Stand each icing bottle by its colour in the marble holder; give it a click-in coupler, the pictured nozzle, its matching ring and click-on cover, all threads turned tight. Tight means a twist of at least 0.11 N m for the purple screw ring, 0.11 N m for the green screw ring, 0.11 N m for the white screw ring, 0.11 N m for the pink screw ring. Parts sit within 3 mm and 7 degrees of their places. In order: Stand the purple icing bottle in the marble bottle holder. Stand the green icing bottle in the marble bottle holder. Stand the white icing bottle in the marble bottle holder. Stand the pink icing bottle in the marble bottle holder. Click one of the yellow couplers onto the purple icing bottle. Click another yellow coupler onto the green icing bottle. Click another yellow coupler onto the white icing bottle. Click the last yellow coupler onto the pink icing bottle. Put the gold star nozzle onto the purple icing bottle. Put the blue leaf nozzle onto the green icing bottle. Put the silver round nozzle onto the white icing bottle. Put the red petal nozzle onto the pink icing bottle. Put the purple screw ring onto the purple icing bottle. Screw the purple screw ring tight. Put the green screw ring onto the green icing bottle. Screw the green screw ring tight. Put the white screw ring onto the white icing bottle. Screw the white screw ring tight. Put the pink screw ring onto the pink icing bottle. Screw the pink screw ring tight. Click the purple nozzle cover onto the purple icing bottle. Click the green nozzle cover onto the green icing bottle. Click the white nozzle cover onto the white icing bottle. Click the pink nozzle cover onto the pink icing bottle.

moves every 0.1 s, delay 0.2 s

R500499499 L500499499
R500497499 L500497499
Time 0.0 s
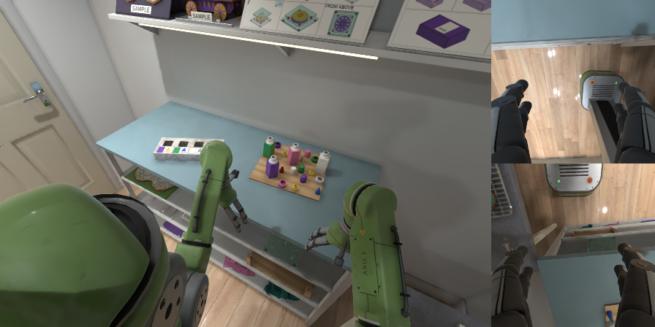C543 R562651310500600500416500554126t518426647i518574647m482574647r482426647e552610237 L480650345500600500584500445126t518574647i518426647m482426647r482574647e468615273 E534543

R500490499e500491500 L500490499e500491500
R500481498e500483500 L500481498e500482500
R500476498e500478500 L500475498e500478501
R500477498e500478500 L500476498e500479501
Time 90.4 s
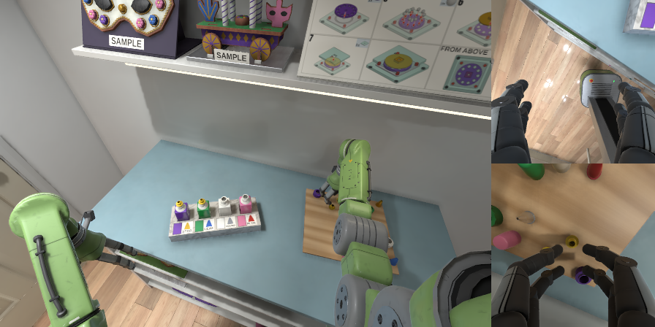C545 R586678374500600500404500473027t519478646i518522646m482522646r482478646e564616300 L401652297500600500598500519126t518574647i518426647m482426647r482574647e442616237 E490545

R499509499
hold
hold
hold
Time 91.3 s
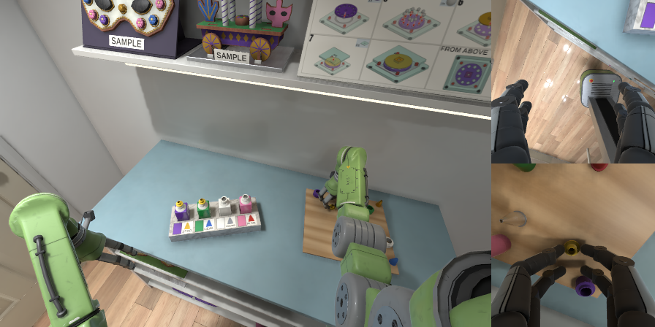C545 R586685374500600500404500473020t519482646i518518647m482518646r482481646e564618300 L401652297500600500598500519126t518574647i518426647m482426647r482574647e442616237 E490545

Rt500504500i500495500r500504500
Rt500505500i500501500m500495500r500504500
Rt499500500i500501500r500504500
Rt500501500i500497499m500499500r500501500
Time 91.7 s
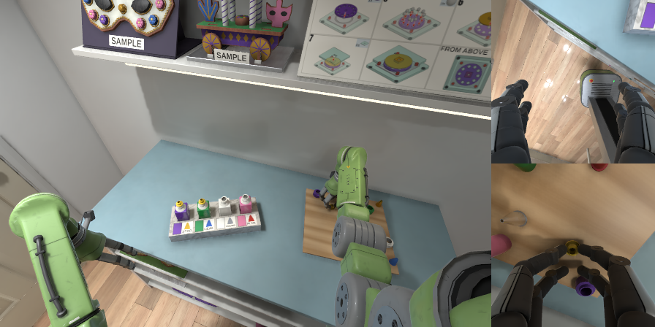C545 R586685374500600500404500473014t519485647i518515647m482513646r482485646e564618300 L401652297500600500598500519126t518574647i518426647m482426647r482574647e442616237 E490545

Rt500504498i500491497m500495498r500505498
Rt500509497i500485495m500490496r500510496
Rt500511496i500485495m500488495r500512495
R500495499
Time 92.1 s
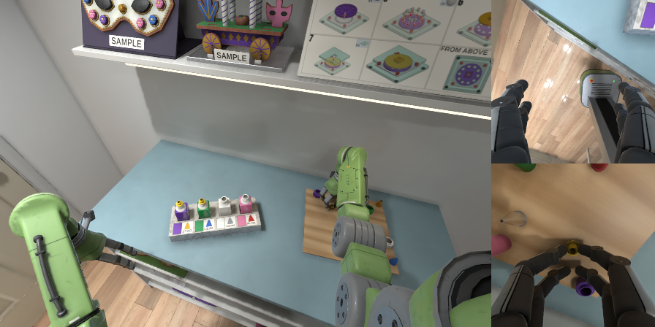C545 R586685374500600500404500473013t518485647i518514647m482510646r482488646e564618300 L401652297500600500598500519126t518574647i518426647m482426647r482574647e442616237 E490545

R499486498i500485494
R494477498500499500500
R483473497500497500500
R471474496500494499500
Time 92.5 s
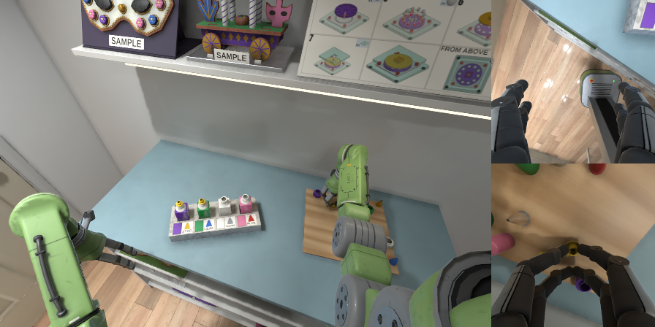C545 R586681374500600500404500473010t518487646i518514647m482505644r482493644e564618300 L401652297500600500598500519126t518574647i518426647m482426647r482574647e442616237 E490545

R458479495500492500500
R451482495500490500500
R449484494500489500500
R449484494499489500500
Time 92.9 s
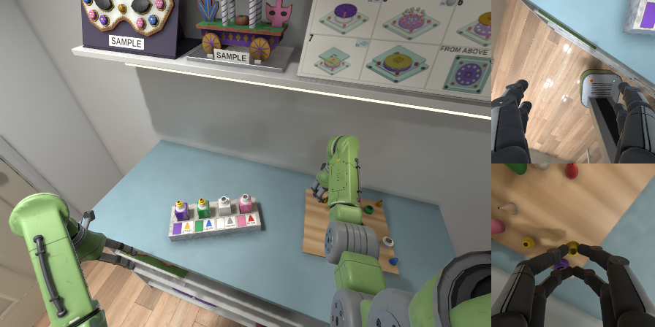C545 R575672373500600501406500465010t518487646i518514647m482505644r482493644e558617297 L401651297500600500598500519126t518574647i518426647m482426647r482574647e442616237 E490545

R449484494499489501500
R449484494500488501500
R450484494500488501500
R450484494499488500500
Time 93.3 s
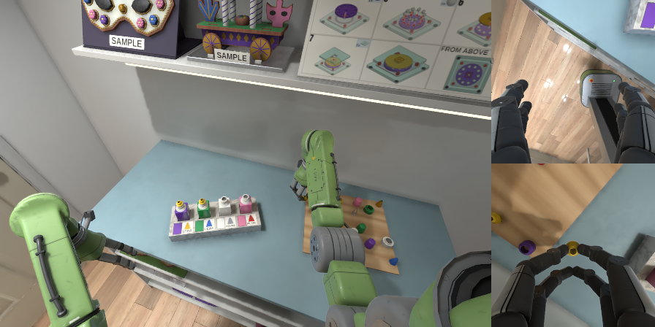C545 R550665370500600501414501449010t518487646i518514647m482505644r482493644e549617294 L401652297500600500598500519126t518574647i518426647m482426647r482574647e442616237 E490545

R449484493499488500500
R450484494500488501500
R450484494500489501500
R450484494500489501500
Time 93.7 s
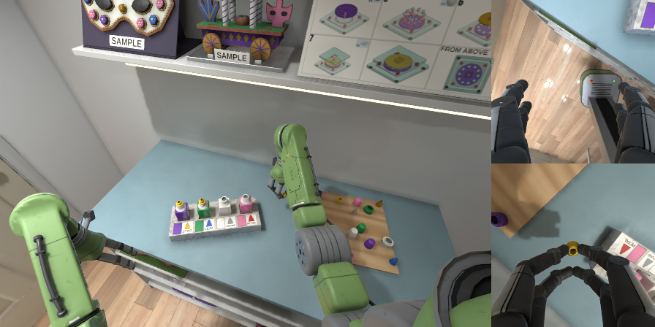C545 R531659368501600500424501436010t518487646i518514647m482505644r482493644e540614293 L401652297500600500598500519126t518574647i518426647m482426647r482574647e442616237 E490545

R450483494500488500500
R450486494500488500500e478482504 Le499501501
R449489494500488501500
R449492494500489501500
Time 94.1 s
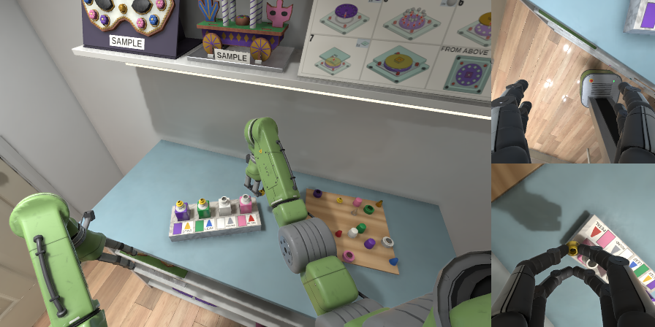C545 R507651365501600500438501422010t518487646i518514647m482505644r482493644e531610294 L401652297500600500598500519126t518574647i518426647m482426647r482574647e442616237 E490545

R450495494500490501500
R455497494500491501500t500508497i500484493
R464503495500492501500
R474508496501494501500
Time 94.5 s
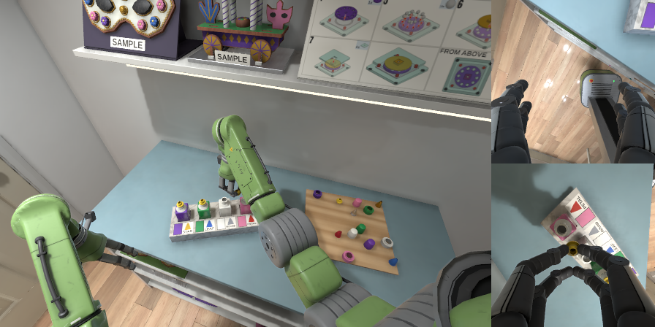C545 R485649362500600500451500413010t518487646i518514647m482505644r482493644e521605296 L401653297500600500598500519126t518574647i518426647m482426647r482574647e442617237 E490545

R485511497
R493509498500499501500
R498504499500499500500
hold
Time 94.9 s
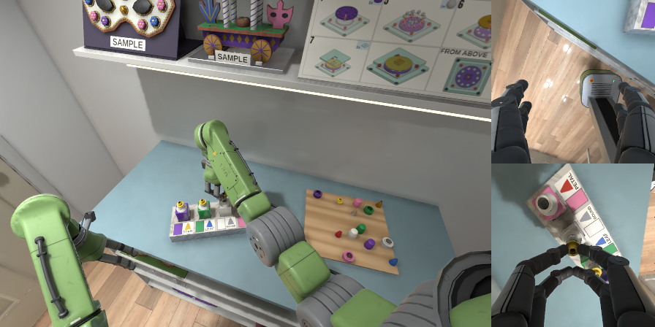C545 R475653361500600500457500410010t518487647i518513647m482505644r482493644e515605296 L401653297500600500598500519126t518574647i518426647m482426647r482574647e442617237 E490545

hold
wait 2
R502500499
R503500499
hold
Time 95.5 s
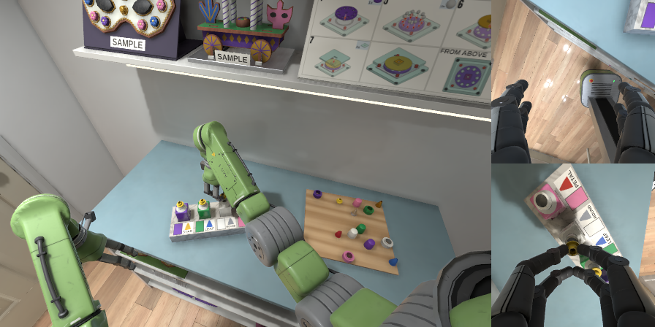C545 R474654361500600500458500409010t518487647i518513647m482505644r482493644e514606296 L401653297500600500598500519126t518574647i518426647m482426647r482574647e442617237 E490545

R502499499
hold
hold
R502502499498500501500
R503504499496500501500
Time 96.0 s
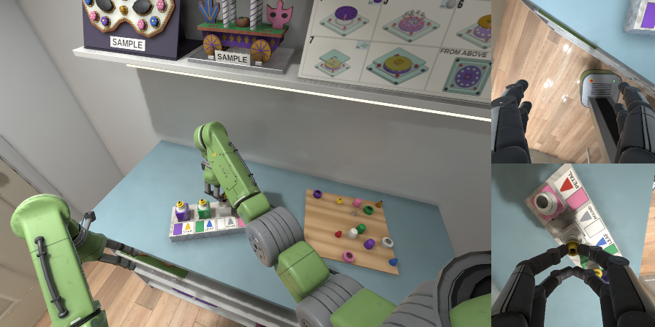C545 R475654361500600500458500409010t518487647i518513647m482505644r482493644e515606296 L401653297500600500598500519126t518574647i518426647m482426647r482574647e442617237 E490545

R503506500
R502507500
R501507499
R501507498
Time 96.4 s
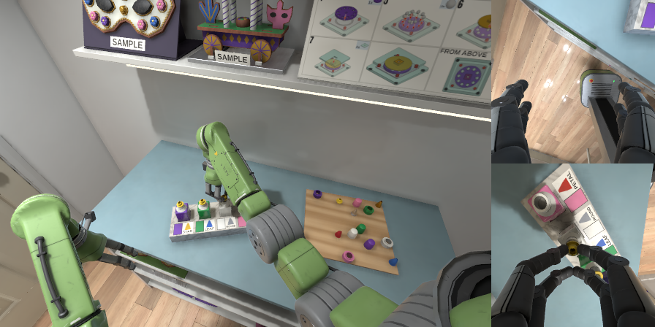C545 R475656361499600497458497409010t518487647i518513647m482505644r482493644e515605298 L401653297500600500598500519126t518574647i518426647m482426647r482574647e442617237 E490545

R501508498
R502509498
R502512498
R502516498
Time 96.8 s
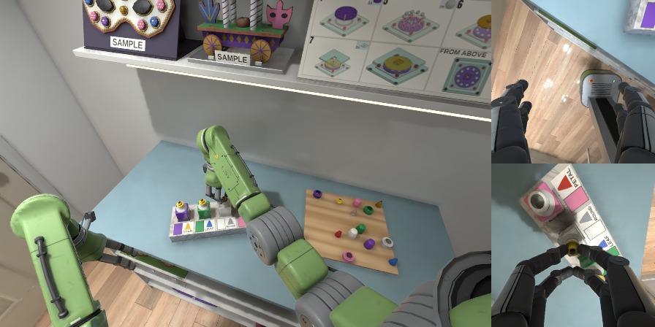C545 R475659362499600497458497409010t518487647i518513647m482505644r482493644e515607298 L401653297500600500598500519126t518574647i518426647m482426647r482574647e442617238 E490545

R502518498t500510496i500485494
R503519498
R503519497
R503518497
